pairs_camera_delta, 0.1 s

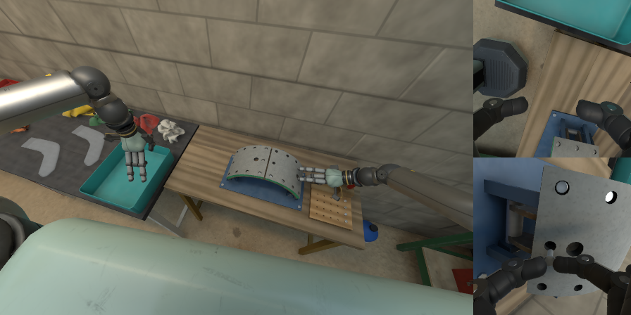R 324 103 794, -78 13 61, -61 -37 -70, 5, tips 0 -14 129, 23 87 141, 0 8 130, -23 87 141. L -341 -2 668, 1 56 83, 7 -83 55, 45, tips 0 33 129, 23 -103 129, 0 -31 131, -23 -102 130. Base. Head 10 56. Camera 1648, 0 -56 -83

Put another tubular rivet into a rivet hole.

R: position x=-7 y=+1 z=+4 rotation rx=+0.3 ry=+0.2 rz=+0.4 grip=-5 thumb thumb_x=+0 thumb_y=+2 thumb_z=-2 index index_x=+0 index_y=+0 index_z=+0 middle middle_x=+0 middle_y=-4 middle_z=-2 ring ring_x=+0 ring_y=+0 ring_z=+0 | L: position x=+0 y=+0 z=+0 grip=-1 thumb thumb_x=+0 thumb_y=+0 thumb_z=+0 index index_x=+0 index_y=+0 index_z=+0 middle middle_x=+0 middle_y=-1 middle_z=+1 ring ring_x=+0 ring_y=+0 ring_z=+0 | base forward=+0 left=+0 turn_left=+0.0
